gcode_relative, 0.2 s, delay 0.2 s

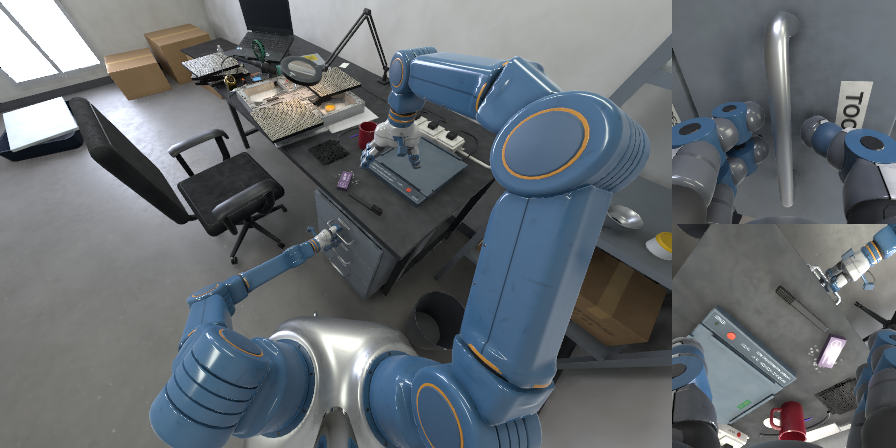R 548 -95 494, 0 0 -100, 0 100 0, 115, tips 0 -72 116, 15 70 117, -15 70 117. L 556 46 86, 68 -69 -24, 17 -17 97, 24, tips 0 24 115, 15 -23 117, -15 -23 117. Camera 52 7 901, 56 5 -83, 9 -100 0

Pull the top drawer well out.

T2 G91 G1 X0.0 Y0.0 Z0.0 A0.0 B0.0 C0.0 S13.7
T2 M100 (thumb) 0.0 -2.1 0.5
T2 M100 (index) 0.0 0.9 0.3
T2 M100 (middle) 0.0 0.9 0.3
